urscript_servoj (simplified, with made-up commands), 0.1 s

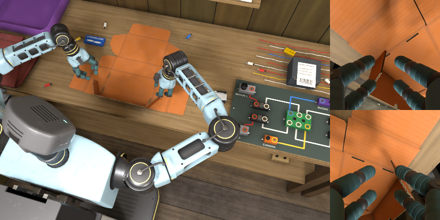R joints 92 54 -93 102 -77 78 23, 475 -171 102, -3 27 -96, -92 -39 -8, 24, tips 19 -19 131, 19 20 131, -19 21 131, -19 -20 131. L joints 84 49 -83 99 -80 84 8, 476 150 105, -8 -28 -96, 76 -64 12, 24, tips 18 20 131, 19 -20 131, -19 -20 132, -19 20 131. Torso joints 612. Base. Camera -65 -378 1181, 38 14 -91, 26 -96 -4
right: servoj([1.6001, 0.9340, -1.6209, 1.7775, -1.3467, 1.3576, 0.4054])
right: rq_move(201)
right: set_thumb([0.019, -0.019, 0.131])
right: set_index([0.019, 0.020, 0.131])
right: set_middle([-0.019, 0.021, 0.131])
right: set_ring([-0.019, -0.020, 0.131])
left: servoj([1.4615, 0.8496, -1.4425, 1.7207, -1.3946, 1.4646, 0.1444])
left: rq_move(201)
left: set_thumb([0.018, 0.020, 0.131])
left: set_index([0.019, -0.020, 0.131])
left: set_middle([-0.019, -0.020, 0.132])
left: set_ring([-0.019, 0.020, 0.131])
set_torso([0.612])
set_base([0.000, 0.000, 0.0000])

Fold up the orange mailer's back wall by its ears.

right: servoj([1.5968, 0.8836, -1.6284, 1.6380, -1.3092, 1.3640, 0.6942])
right: set_thumb([0.019, -0.020, 0.131])
right: set_ring([-0.019, -0.019, 0.131])
left: servoj([1.4759, 0.8275, -1.4680, 1.6099, -1.3592, 1.4556, 0.4410])
left: rq_move(200)
left: set_index([0.019, -0.021, 0.131])
set_torso([0.614])
set_base([0.000, 0.000, 0.0001])
